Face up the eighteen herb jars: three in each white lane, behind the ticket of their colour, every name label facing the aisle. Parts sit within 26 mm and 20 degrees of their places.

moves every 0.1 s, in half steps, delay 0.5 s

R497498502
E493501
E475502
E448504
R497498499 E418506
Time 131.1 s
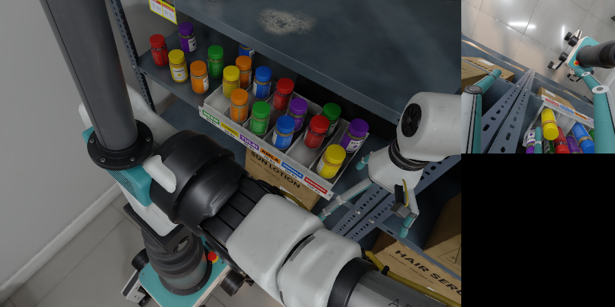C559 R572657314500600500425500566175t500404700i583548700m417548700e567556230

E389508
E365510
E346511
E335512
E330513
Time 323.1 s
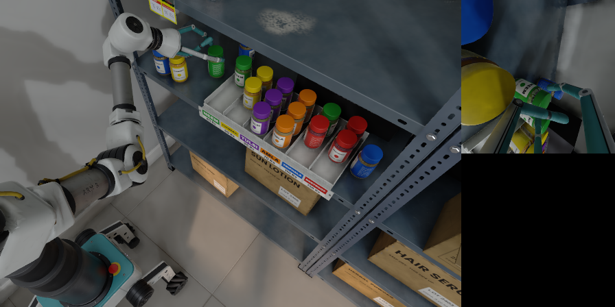C559 R484674455569559542562422507077t500554654i523513700m453527699e437661338

Ri490498498m511494498
Ri489498498m511494499
Ri486499496m512495498
Ri486500496
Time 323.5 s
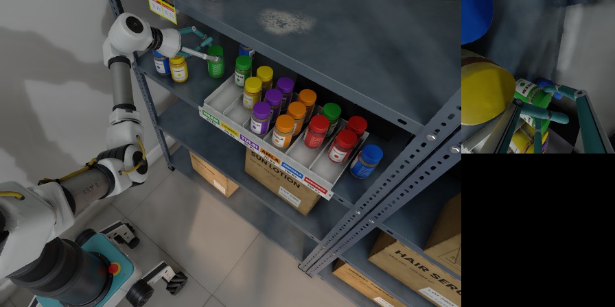C559 R485674455569559542562422506067t500554654i518509700m461522700e437661339

Ri485501496m512496498
hold
R499498499
R499488499
R499480499
R497478500
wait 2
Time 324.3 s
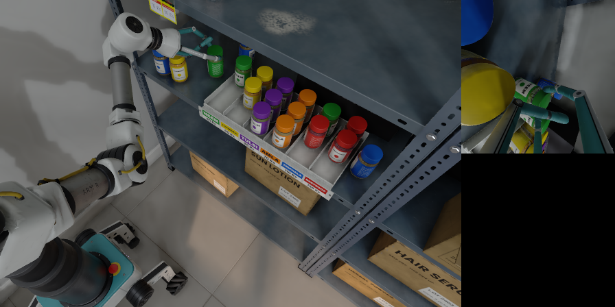C559 R484674455569559542562422507066t500554654i517509700m461522700e437661339

hold
hold
R498486487499490499500
R500478473499480499500
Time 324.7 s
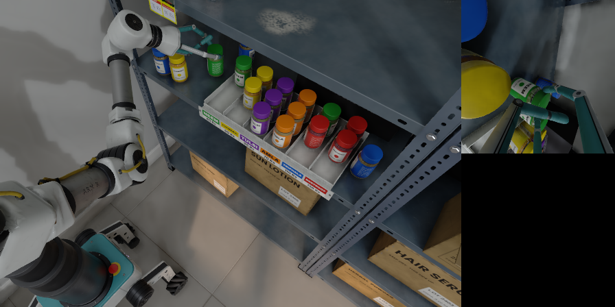C559 R484672455569559542562422507065t500554654i516509700m460521700e437660339

R505468453500468500500
R512464440500460500500e558544423
R520462428500452500500
R527466421500444500500
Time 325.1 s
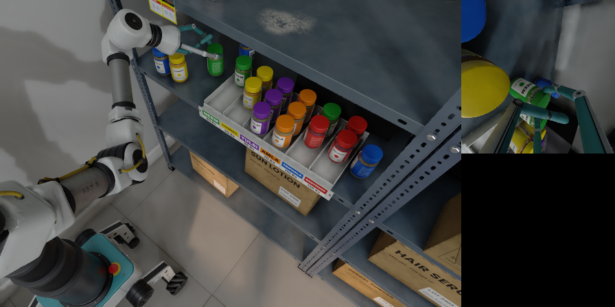C559 R484671454569559543562422507065t500554654i516509700m460521700e437660339

R535470415500440500500
R542476413501436499500
R548484416501434499500e614498368
R549494423500432500500
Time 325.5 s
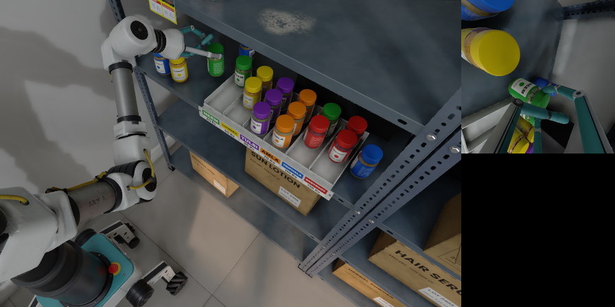C559 R485666446557559557559422521065t500554654i516509700m460521700e445668326

R550504437500434500500
R545514452500436500500
R537526472500440500500
R529532486500446500500
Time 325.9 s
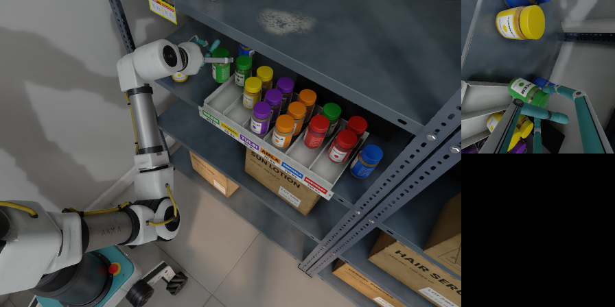C559 R491662433533558574547422541065t500554654i516509700m460521700e462672305

R521538498499454501500
R513536504500462500500
R506528505500472500500
R502518504500482500500
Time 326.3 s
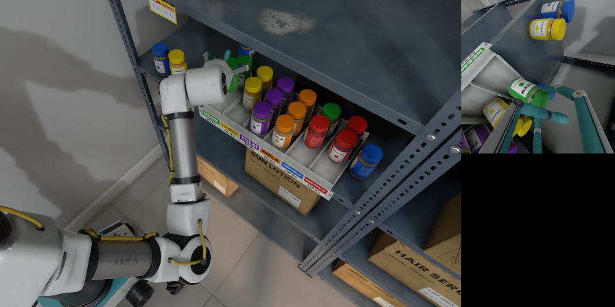C559 R498665424503559581527422556065t500554654i516509700m460521699e479665286

hold
hold
R497498500
hold
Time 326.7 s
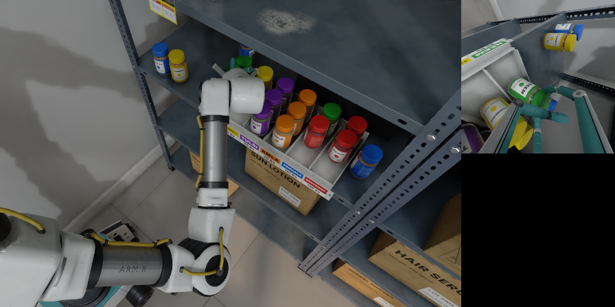C559 R500672424483559579513422561065t500554654i516509700m460521699e486659283

R497498500
Ri506504500m489506500
Ri506503499
Rm489506500
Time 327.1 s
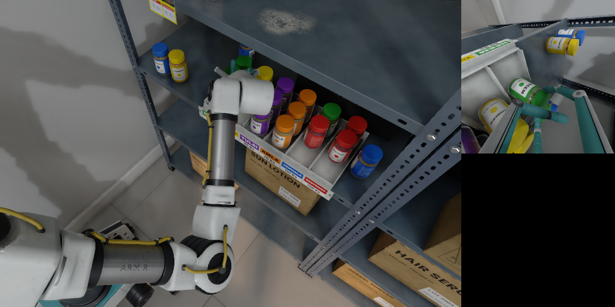C559 R500673424480559578511422561065t500554654i516509700m460521699e487658284

Ri507503500m491506500
Ri504503500m497503500
hold
Rm502500500
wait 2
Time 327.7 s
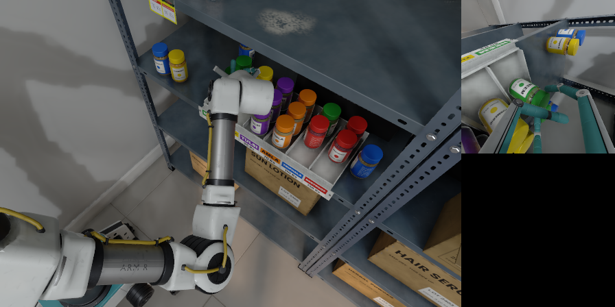C559 R500673424480559578511422561078t500554654i521512699m449527700e487658284

hold
R493486502501510501500
R493472507504522501500
R497464524506532500500
R503466544506536500500
R511476570506536500500
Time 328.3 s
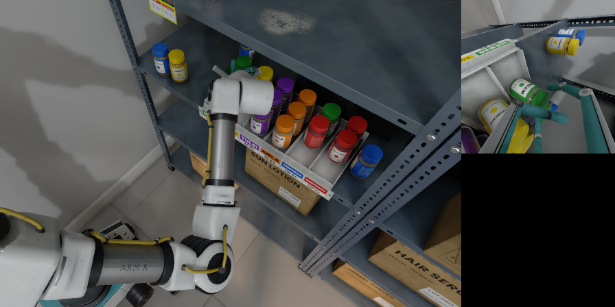C559 R500673424480559578511422561082t500554654i525514699m447530700e487658284

R519486591506536500500
R521494607506534500500
R521498615504530498500
R520502614501526499500
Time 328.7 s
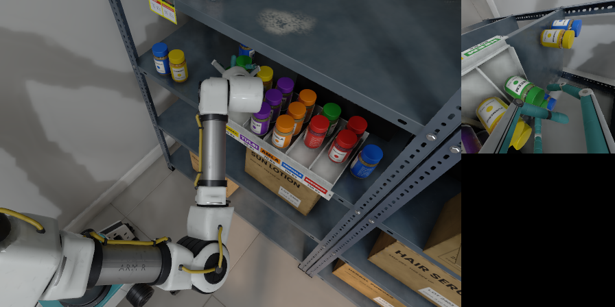C559 R501668428492557582521421557082t500554654i525514699m448530700e483661287

R517504608499524499500
R515502590499520499500
R510498569497514500500
R506496541499508499500
